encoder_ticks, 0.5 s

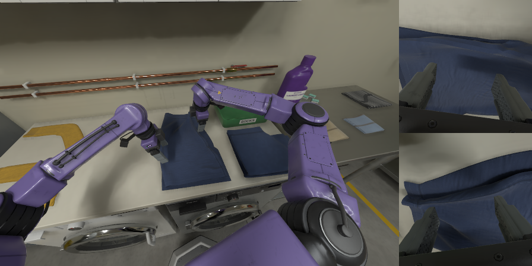R joints 101 53 85 97 54 99 114, 585 -251 91, 28 -3 -96, -94 17 -28, 80. L joints 85 17 102 85 -52 -106 -4, 495 -46 74, -8 -28 -96, 96 -27 0, 80. Torso joints 696. Base. Head -26 46. Camera 123 -35 536, 63 -30 -72, -43 -90 0
3200,2646,3013,3153,2667,3171,3350,80,3015,2243,3214,3016,1459,846,1998,80,696,0,0,2048,1755,2569

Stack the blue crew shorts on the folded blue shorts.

3212,2675,2993,3226,2740,3304,3383,80,3045,2139,3202,2804,1457,794,1917,80,694,0,0,2048,1756,2569
